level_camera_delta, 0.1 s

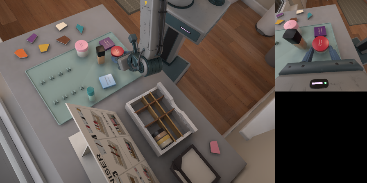R 19 681 519, -44 66 61, 82 1 58, 52. Camera 721, 13 88 46, 99 -14 0

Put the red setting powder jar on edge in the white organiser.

R504477491489499496492
